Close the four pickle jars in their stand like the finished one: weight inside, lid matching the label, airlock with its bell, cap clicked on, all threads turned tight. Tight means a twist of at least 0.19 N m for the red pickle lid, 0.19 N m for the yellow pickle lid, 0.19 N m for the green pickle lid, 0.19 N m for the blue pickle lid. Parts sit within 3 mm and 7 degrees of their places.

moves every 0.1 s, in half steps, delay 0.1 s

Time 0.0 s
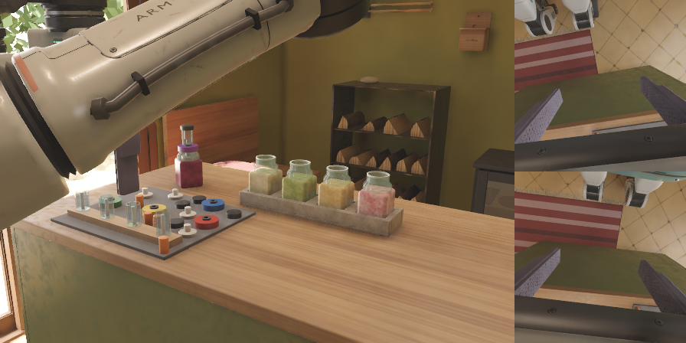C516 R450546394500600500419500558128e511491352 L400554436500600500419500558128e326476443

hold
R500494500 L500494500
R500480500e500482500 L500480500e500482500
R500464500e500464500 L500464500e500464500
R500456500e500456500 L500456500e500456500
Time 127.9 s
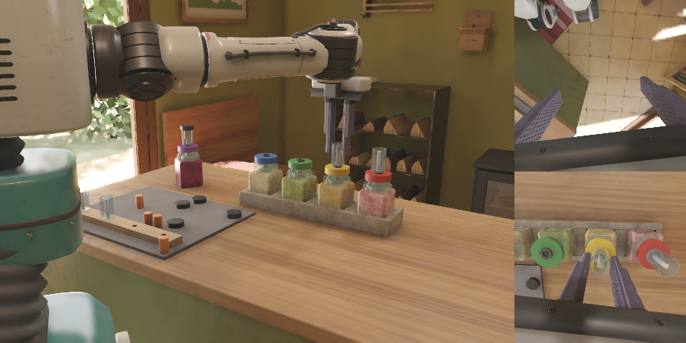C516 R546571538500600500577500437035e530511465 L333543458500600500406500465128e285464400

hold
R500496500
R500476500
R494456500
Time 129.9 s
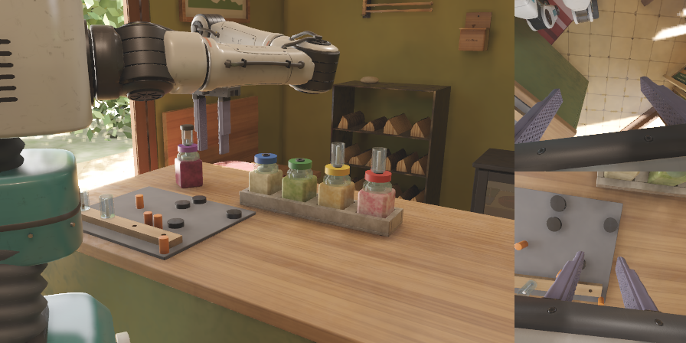C516 R468570529501600500583500444052e522518479 L333543458500600500406500465128e285464400

R402528488
R402530488499496502500
R402530488
R402530488500496500500
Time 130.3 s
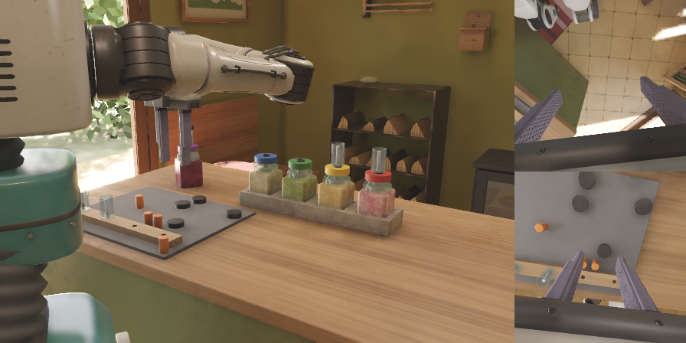C516 R449575527500600500584500446052e514523488 L333543458500600500406500465128e285464400

R402530488
R402530488501498503500
R404532489501496503500
R410532489
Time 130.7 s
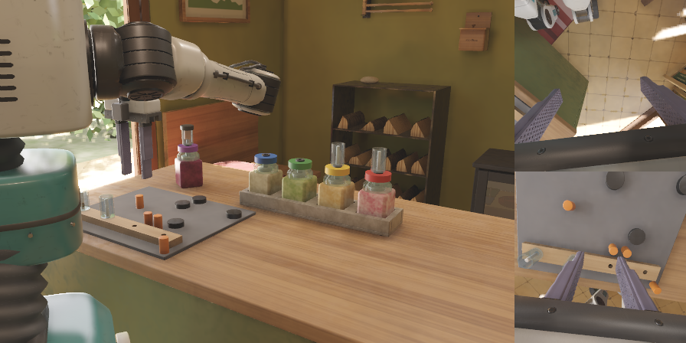C516 R427582525500600500585500448052e498530498 L333543458500600500406500465128e285464400

R422526491500498500500
R443520494500498500500
R469510497
hold
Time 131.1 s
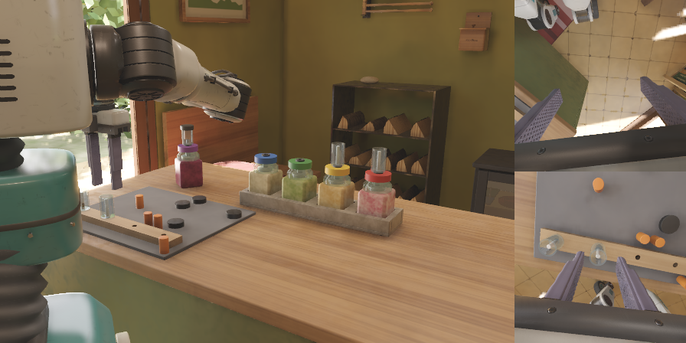C516 R412588523501600500586499449052e483535504 L332543458500600500406500465128e285464400

hold
hold
R500522500
R500544500
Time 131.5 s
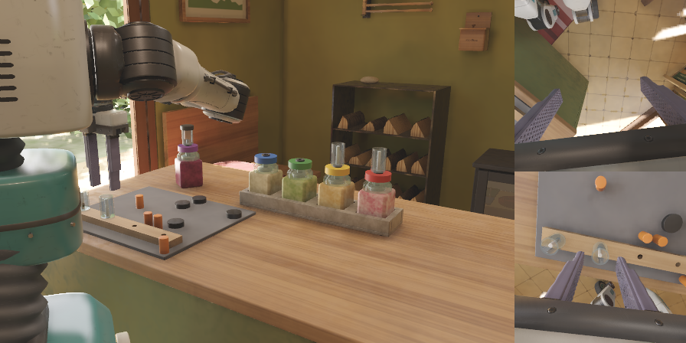C516 R412588523500600500586500449052e483535504 L333543458500600500406500465128e285464400

R502546501
R500536500
R500524500
R500516500
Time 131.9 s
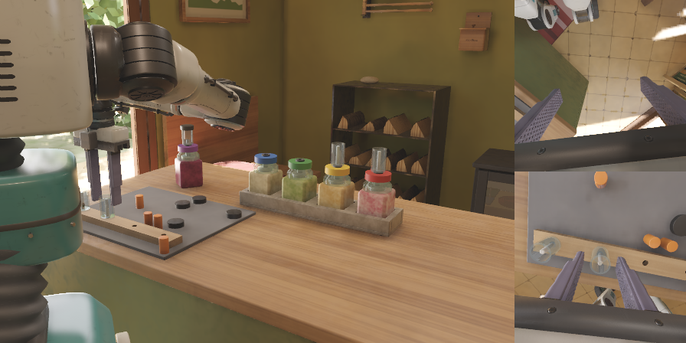C516 R412597523500600500586500449052e484539503 L333543458500600500406500465128e285464400

hold
R500502500
R500500500500500500476
hold
hold
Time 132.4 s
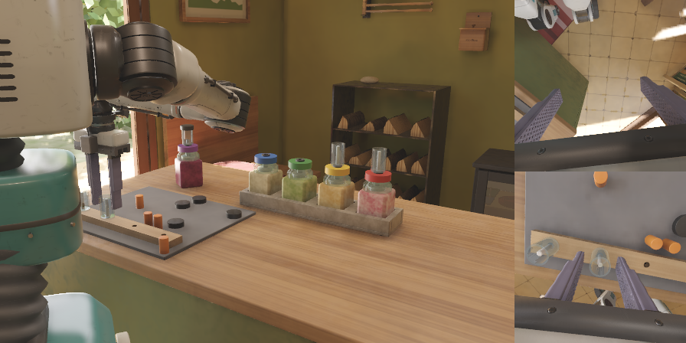C516 R412599523500600500586500449052e484540502 L333543458500600500406500465128e285464400

hold
hold
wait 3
R502478501
R512458502
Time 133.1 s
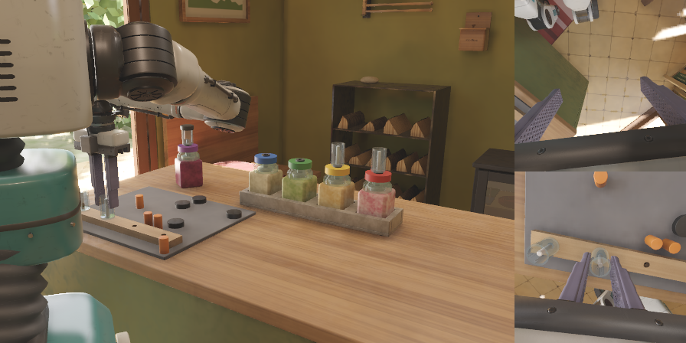C516 R412599523500600500586500449031e484540502 L333543458500600500406500465128e285464400

R545458512
R576466519500498500500
R591468525
R596468524
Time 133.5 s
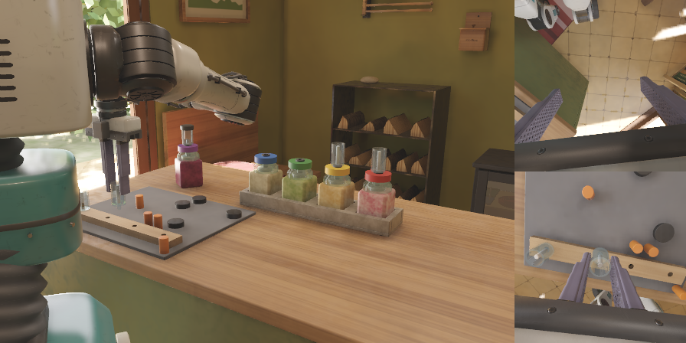C516 R421590525500600500587500450031e492535501 L332543458500600500406500465128e285464400

R596470524
R595470526
R597472527498498499500
R597472527
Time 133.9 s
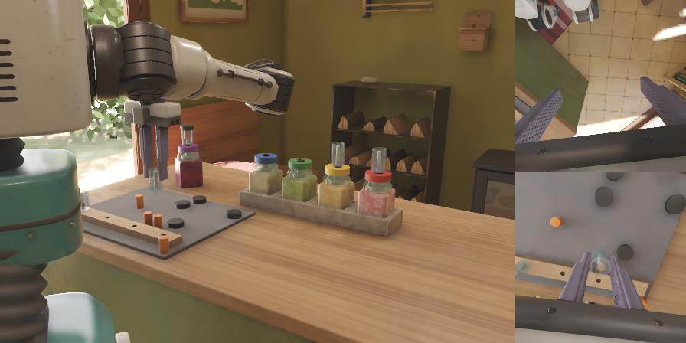C516 R442583531500600500587500450031e507529493 L333543458500600500406500465128e285464400

R596470524
R596470524
R597472527501498498500
R597472527
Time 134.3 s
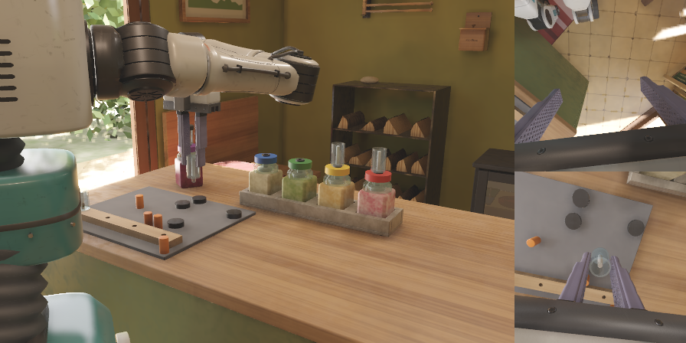C516 R464577536500600500587500451031e517523485 L333543458500600500406500465128e285464400

R595472526
R595472526
R596474524
R597474525503498499500
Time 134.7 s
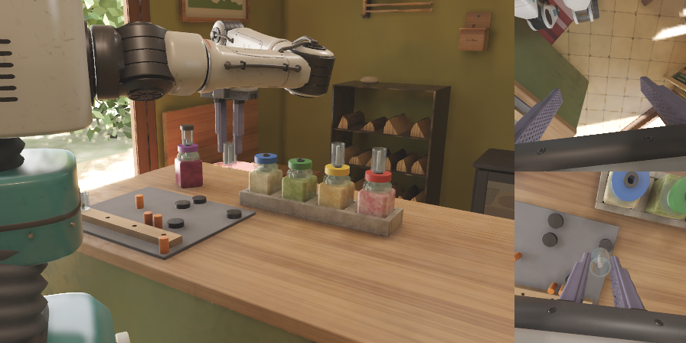C516 R485571542500600499588500452031e522518478 L333543458500600500406500465128e285464400

R597474527
R597476527
R595478526
R591480525
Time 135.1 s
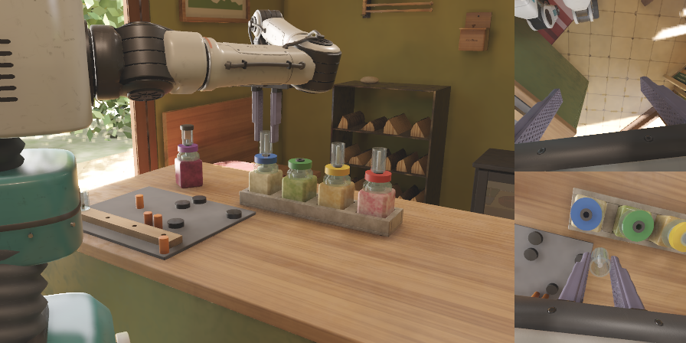C516 R506565547499600500588501453031e524516476 L333543458500600500406500465128e285464400

R577484522501498498500
R558490515e492492516
R531496509e494494511
Re499498504
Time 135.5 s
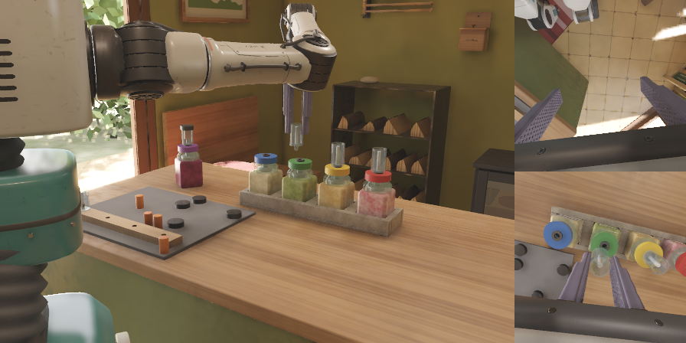C516 R524561552499600500588501453031e522515479 L333542458500600500406500465128e285464400

hold
R500500500500500500500
hold
R500502500
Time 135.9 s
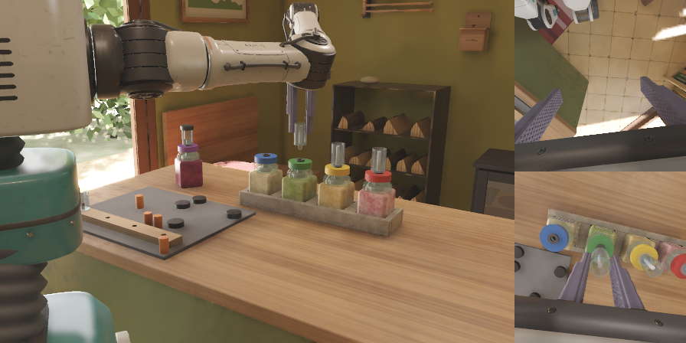C516 R525561552500600500588500453031e522515479 L333543458500600500406500465128e285464400

R499510502
R499518502
R500524500
R501526498
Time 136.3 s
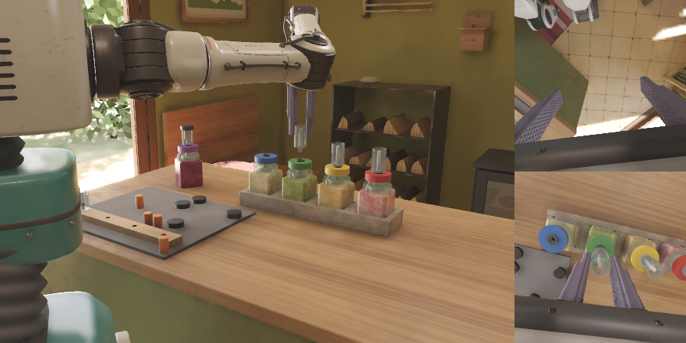C516 R525564552500600500588500453031e522516479 L333543458500600500406500465128e285464400

R500524500
R500522500
R499518502
R500514500
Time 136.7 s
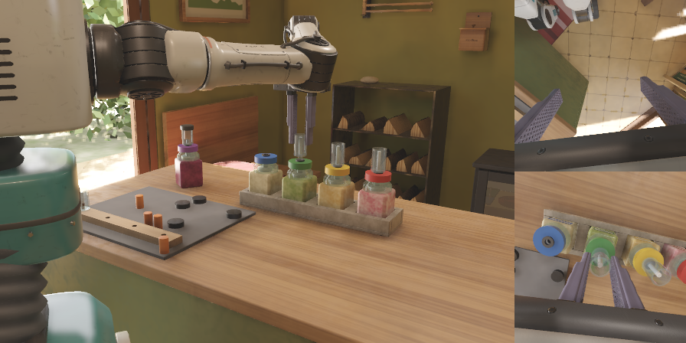C516 R525569552500600500588500453031e523516478 L333543458500600500406500465128e285464400

R500508500
hold
R500500500
hold
R500500500500500500521
hold
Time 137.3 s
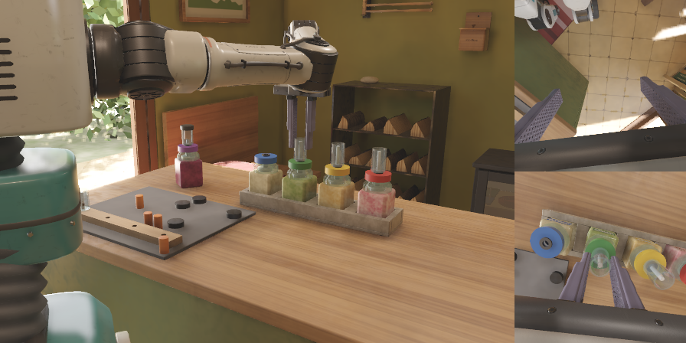C516 R525571552500600500588500453031e523517478 L333543458500600500406500465128e285464400

hold
hold
R500496500
R500474500
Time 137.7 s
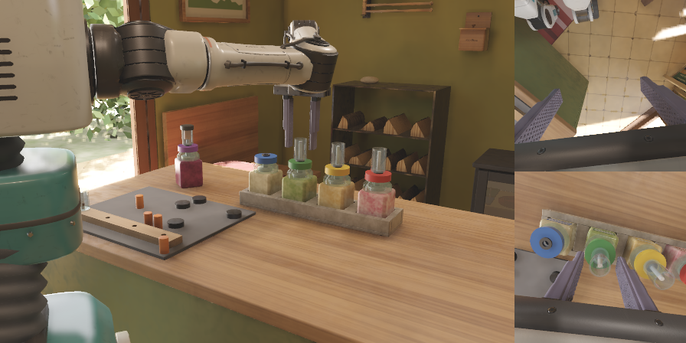C516 R525571552500600500588500453052e523517478 L333543458500600500406500465128e285464400

R494452500
R465442496
R435446491
R410468489
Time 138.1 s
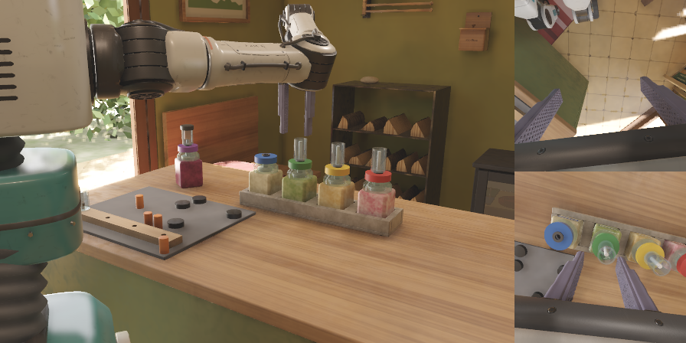C516 R520561551500600501588500453052e522516479 L333543458500600500406500465128e285464400

R398492487
R393508485
R393516485497498501500
R392520486
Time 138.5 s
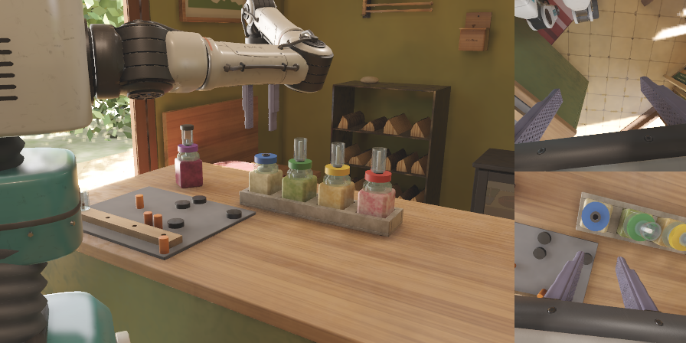C516 R497559549501600501589500454052e521516481 L333543458500600500406500465128e285464400

R392522486e478510526
R394526487e475510527
R395526485
R395528485
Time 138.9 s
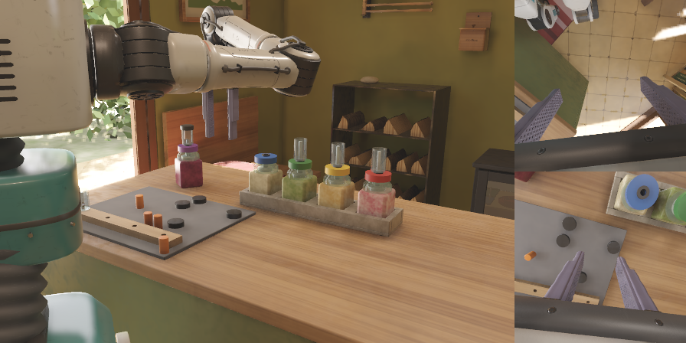C516 R474564546501600500589499454052e516519486 L333543458500600500406500465128e285464400

R396530488
R396530488
R397530486499498502500
R397532486e447508536
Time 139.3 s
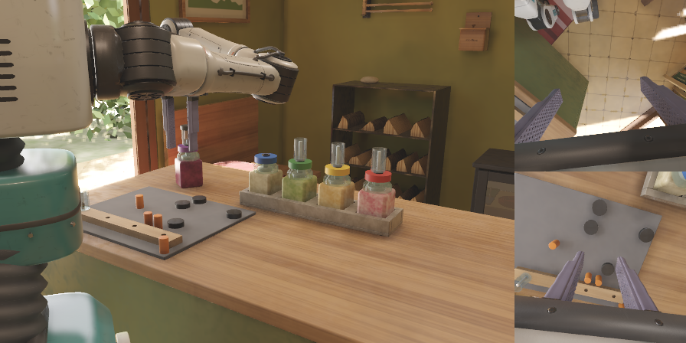C516 R448572542500600500589500455052e503525496 L333543458500600500406500465128e285464400

R397532486e443504535
R397532486e437512533
R397534486
R398532488
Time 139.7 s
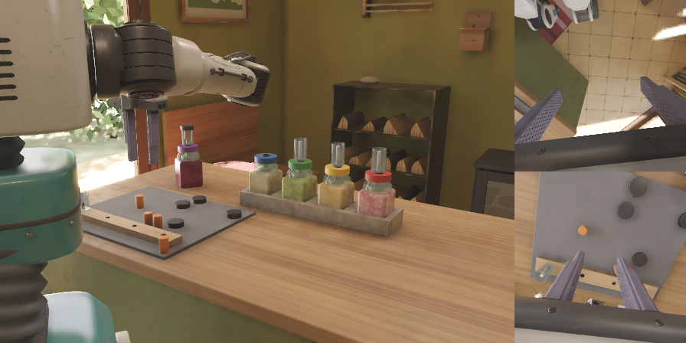C516 R428578540500600500589500455052e493526502 L333543458500600500406500465128e285464400

R396530488
R397532486502498501500
R401530485
R415522488
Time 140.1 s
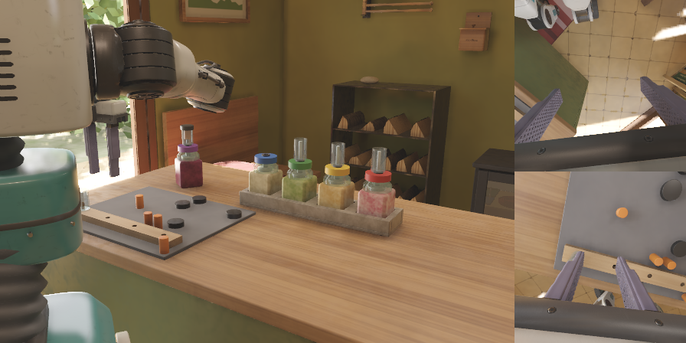C516 R405585537500600500590500456052e475530508 L333543458500600500406500465128e285464400

R435512491
R465506496
hold
hold
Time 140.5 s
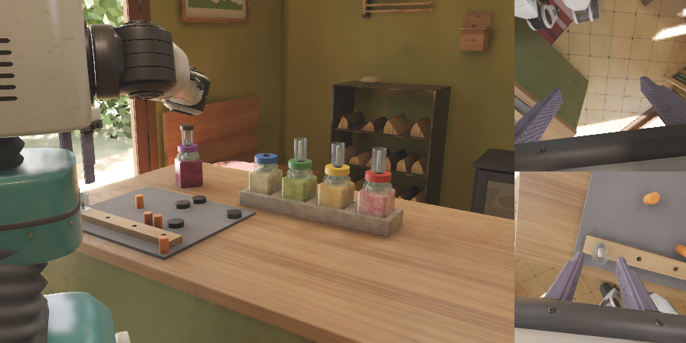C516 R393588535500600500590500456052e463532509 L332543458500600500406500465128e285464400

hold
R500522500
R500542500
R502546501
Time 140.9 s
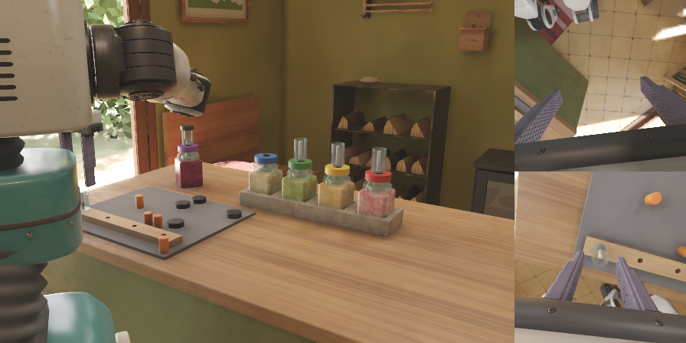C516 R393591536500600500590500456052e463533509 L333543458500600500406500465128e285464400

R500538500
R500526500
R500514500
R500506500
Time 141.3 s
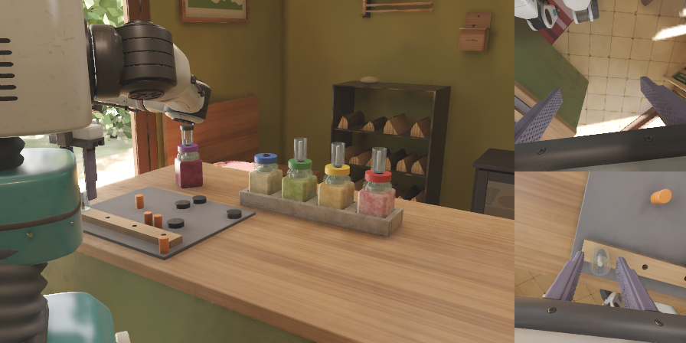C516 R393598536500600500590500456052e463536508 L333543458500600500406500465128e285464400

hold
hold
R500500500500500500476
hold
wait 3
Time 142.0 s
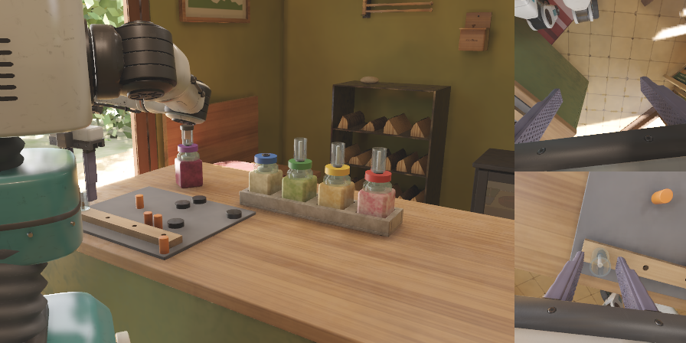C516 R393599536500600500590500456051e463537508 L333543458500600500406500465128e285464400

hold
hold
hold
R503480499
R512460502
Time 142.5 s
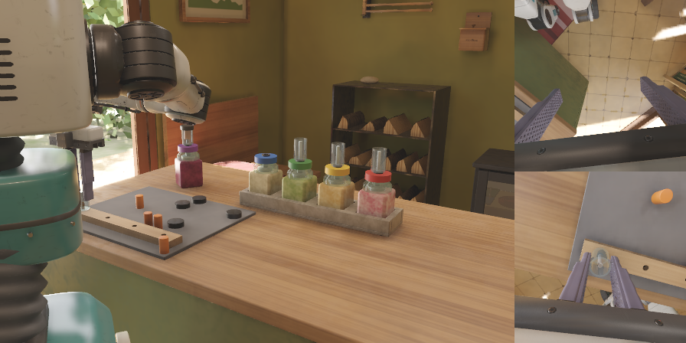C516 R394598535500600500590500456031e463537508 L333543458500600500406500465128e285464400

R542456513
R573464520498502499500
R589468524
R592468527500502500500
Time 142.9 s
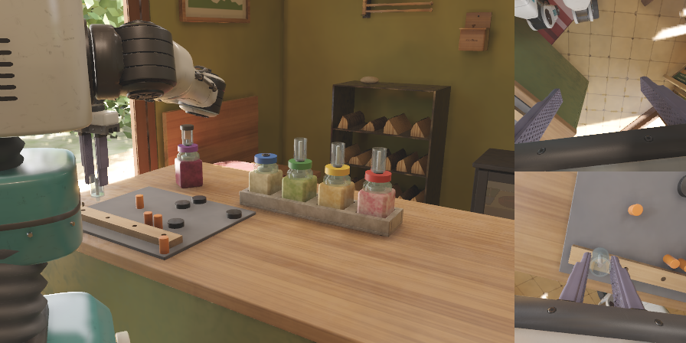C516 R405589539500600500589500455031e471533508 L333543458500600500406500465128e285464400

R592470527
R593470525
R595470526498502499500
R595470526
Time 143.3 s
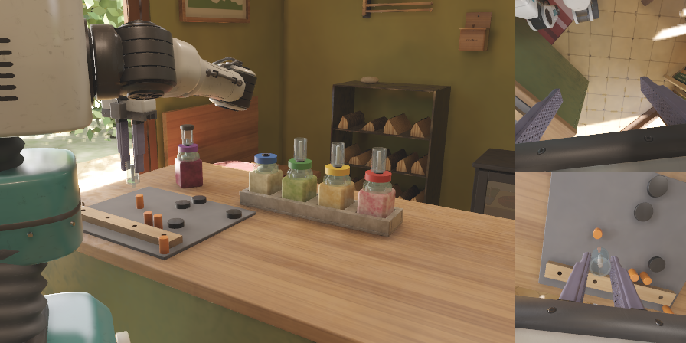C516 R428582545499600500589500454031e490528504 L333543458500600500406500465128e285464400

R593472525501502498500
R592472527
R593472525500502500500
R595472526
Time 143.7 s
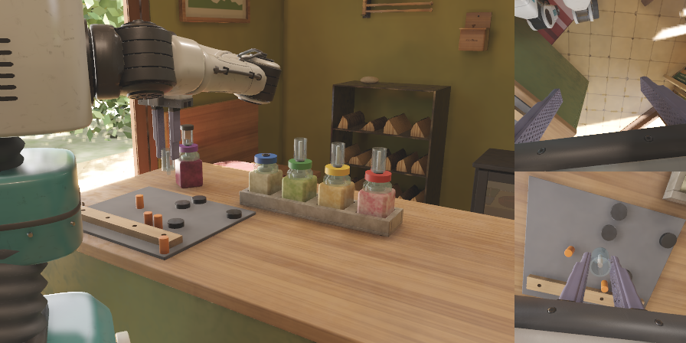C516 R446576550500600500588500453031e499525500 L333543458500600500406500465128e285464400

R595472526500502500500
R593472525
R593474525501502498500
R594474528
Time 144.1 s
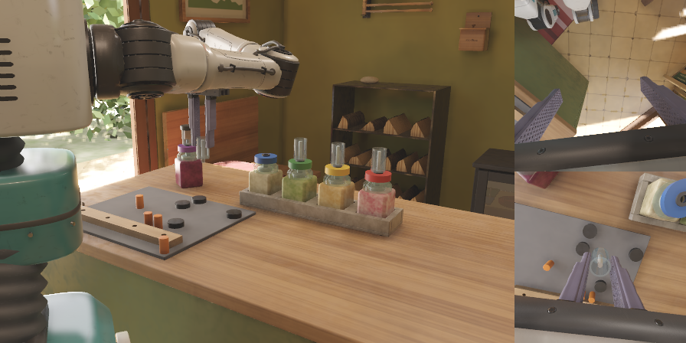C516 R467570555499600500588501452031e507521494 L333543458500600500406500465128e285464400

R594474528501502498500
R595474526
R593476525500502500500
R589480524
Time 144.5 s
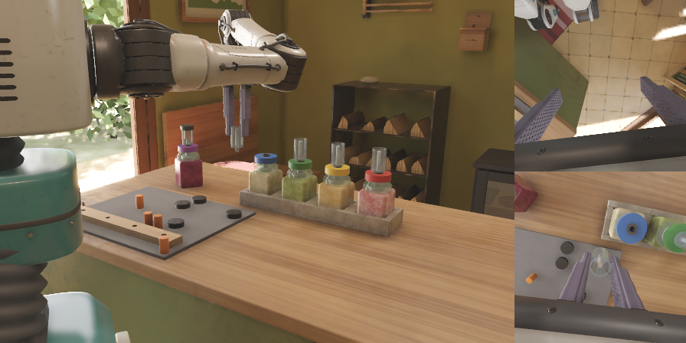C516 R488564561499600500587501451031e510518492 L333543458500600500406500465128e285464400

R575484521501502498500
R558490517
R530496511
hold
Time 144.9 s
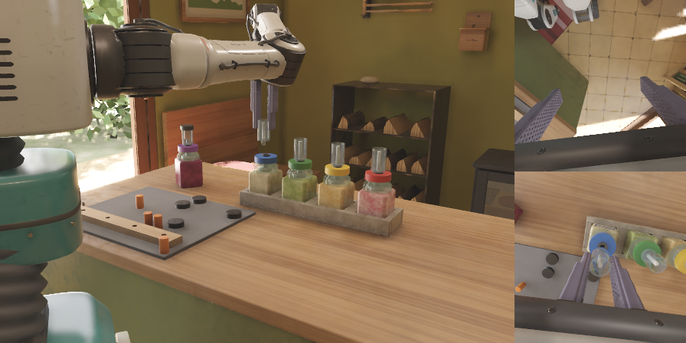C516 R503561565499600500586501450031e509515493 L333543458500600500406500465128e285464400

hold
hold
R502510501
R502520501
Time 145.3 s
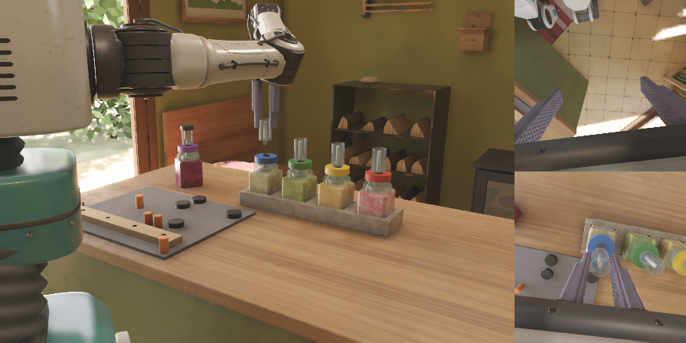C516 R503561565500600500586500450031e509515493 L333543458500600500406500465128e285464400

R502526501
R500526500
R500524500
R500520500
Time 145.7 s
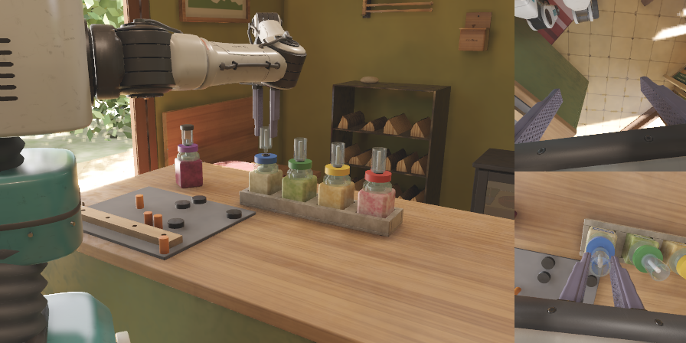C516 R504567565500600500586500450031e510516492 L333543458500600500406500465128e285464400

R500518500
R500516500
hold
hold
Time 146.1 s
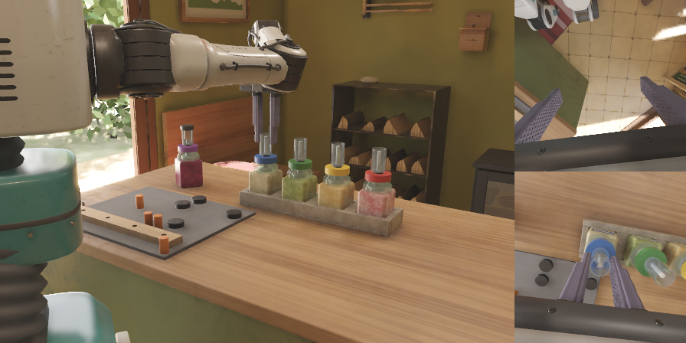C516 R504571565500600500586500450031e510518492 L333543458500600500406500465128e285464400

R500500500
hold
R500500500500500500521
hold
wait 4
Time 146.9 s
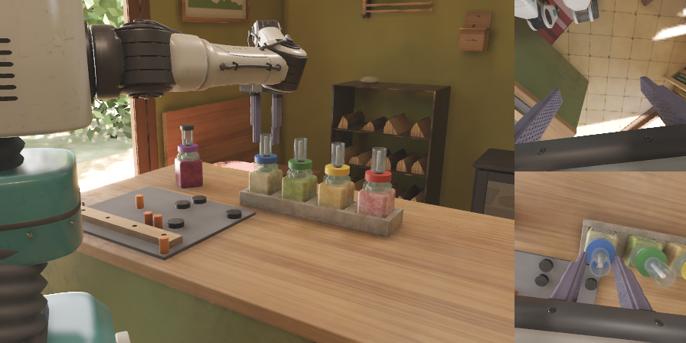C516 R504571565500600500586500450052e510518492 L333543458500600500406500465128e285464400

R500496500
R501476498
R496456492500500500488
R477454464497498501500
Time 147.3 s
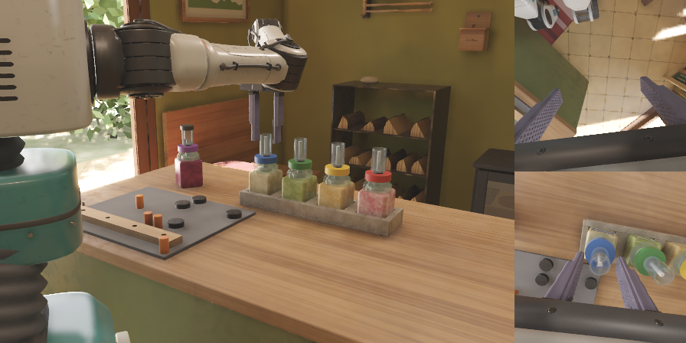C516 R504569565500600500586500450052e510517492 L333543458500600500406500465128e285464400

R457468431497496501500
R448492415497494501500
R444514407495494502500
R442530409492496504500
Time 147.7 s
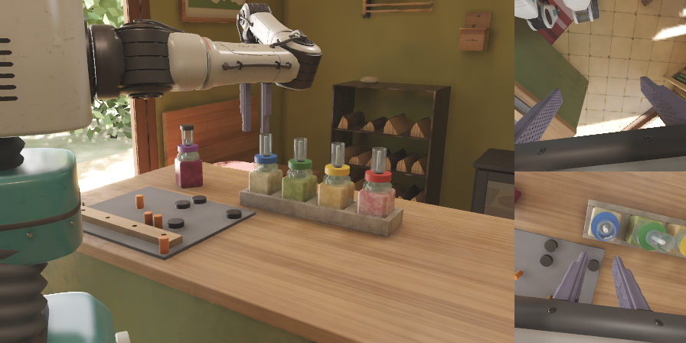C516 R496562553500600500588500452040e518516484 L333543458500600500406500465128e285464400

R442538409492496504500
R444542409494494504500
R445544412494494504500
R445546412494494504500
